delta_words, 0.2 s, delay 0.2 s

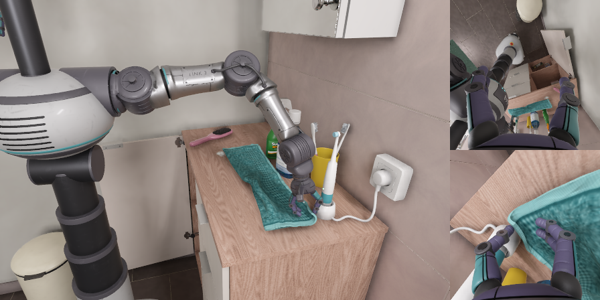R 200 436 555, 24 97 -2, -94 24 24, 26, tips 0 -19 96, 8 18 97, -8 19 96. L -575 27 827, 0 100 0, 25 0 97, 83, tips 0 50 96, 8 -49 97, -8 -49 97. Camera 1290, 0 43 90, 100 1 0

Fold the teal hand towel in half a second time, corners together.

R left 12 up 16 near 1 tipnear 1 ccw 6 open 1i500501500m500500500 L right 0
